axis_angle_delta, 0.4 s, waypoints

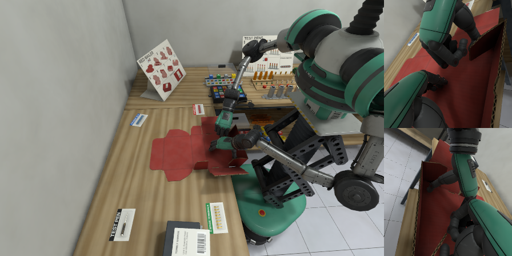R 370 -41 36, 5 11 -99, 41 90 12, 5, tips 15 18 107, 20 32 78, 6 44 74, -10 40 67, -21 39 59. L 386 45 15, 2 -1 -100, -71 70 -2, 96, tips 16 10 123, 21 -105 124, 3 -108 125, -13 -107 122, -28 -103 103. Base. Camera 565 583 713, -3 -72 -69, -100 5 -1

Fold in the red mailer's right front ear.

right position: -2.2 1.9 -1.4; rotation: 0.00 0.00 1.00 1.5; gripper: 0.4; thumb: 0.1 0.0 0.0; index: 0.0 0.1 0.1; middle: 0.0 0.0 0.0; ring: 0.0 0.0 -0.1; little: 0.0 0.0 0.1
left position: -0.2 0.2 -1.1; rotation: 0.47 0.86 0.19 1.4; thumb: 0.3 -0.1 0.0; index: 0.0 0.0 0.1; middle: -0.1 -0.3 0.1; ring: 0.0 0.1 0.0; little: 0.0 -0.1 0.0
base: 0.0 0.0 0.0
